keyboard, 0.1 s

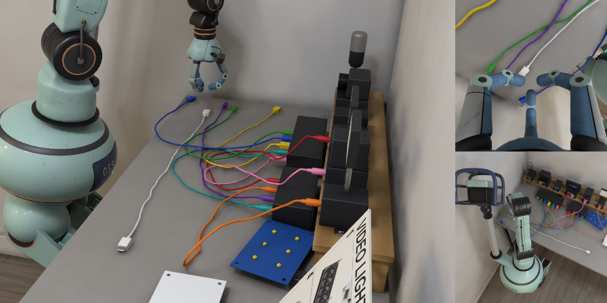R -47 562 1502, 0 100 0, -100 0 1, 22, tips 0 -19 132, 16 9 133, -17 9 133. Base. Camera 652, 1 45 89, 100 -3 0

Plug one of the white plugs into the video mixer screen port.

> a1 f14 s1
